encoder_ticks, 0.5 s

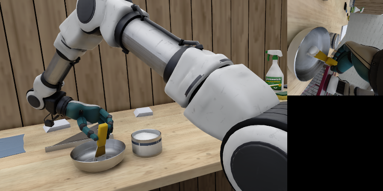R joints 22 51 10 78 -32 113 88, 715 -304 96, -76 42 -50, -46 -88 -5, 20, tips 15 28 124, 21 63 125, 4 63 125, -13 63 122. Camera 303 216 333, 44 -88 -19, -90 -43 -8
2301,2632,2164,2938,1689,3331,3054,20,15,28,124,21,63,125,4,63,125,-13,63,122

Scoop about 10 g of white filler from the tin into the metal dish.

2300,2615,2164,2951,1691,3334,3053,5,16,56,114,21,45,118,4,55,122,-12,59,121
